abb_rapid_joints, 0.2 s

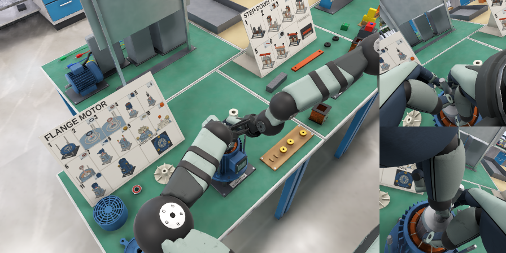R joints 117 25 57 109 50 26 22, 564 -81 178, 17 40 -90, 91 -41 -1, 46, tips 12 9 105, 20 68 105, 5 68 105, -8 36 47. L joints 112 14 69 92 39 9 -7, 563 -77 221, -5 -46 -89, -99 11 0, 0, tips 12 -30 104, 13 -50 106, 6 -37 56, -9 -34 50. Torso joints 747. Base. Camera 179 297 902, 53 -35 -77, -64 -76 -10
T_ROB_R: MoveAbsJ [117.2,25.5,56.7,109.0,50.4,25.7,22.0], vmax, fine, tool0;
T_ROB_R: g_MoveTo 46.1;
T_ROB_R: Set_thumb [11.9,9.4,104.7];
T_ROB_R: Set_index [19.7,67.9,105.3];
T_ROB_R: Set_middle [4.9,68.4,105.2];
T_ROB_R: Set_ring [-8.2,35.9,46.6];
T_ROB_L: MoveAbsJ [112.1,13.8,68.6,91.8,39.4,9.5,-6.5], vmax, fine, tool0;
T_ROB_L: g_MoveTo 0.4;
T_ROB_L: Set_thumb [12.0,-30.4,103.7];
T_ROB_L: Set_index [13.0,-50.3,105.7];
T_ROB_L: Set_middle [5.5,-36.6,56.4];
T_ROB_L: Set_ring [-8.6,-34.0,50.5];
Set_torso [746.5];
Set_base [0.0,0.0,0.0];

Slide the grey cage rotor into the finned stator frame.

T_ROB_R: MoveAbsJ [117.4,25.6,56.7,109.1,50.5,25.5,22.0], vmax, fine, tool0;
T_ROB_R: g_MoveTo 31.3;
T_ROB_R: Set_thumb [16.6,48.8,91.7];
T_ROB_R: Set_index [17.9,49.4,101.6];
T_ROB_R: Set_middle [4.3,48.4,99.4];
T_ROB_R: Set_ring [-8.2,35.4,46.9];
T_ROB_L: MoveAbsJ [112.8,13.9,68.9,91.8,39.8,8.9,-6.2], vmax, fine, tool0;
T_ROB_L: g_MoveTo 0.0;
T_ROB_L: Set_thumb [17.9,-61.9,85.2];
T_ROB_L: Set_index [21.3,-14.5,83.7];
T_ROB_L: Set_middle [5.5,-36.6,53.7];
T_ROB_L: Set_ring [-8.6,-34.0,48.9];
Set_base [0.0,0.1,0.0];
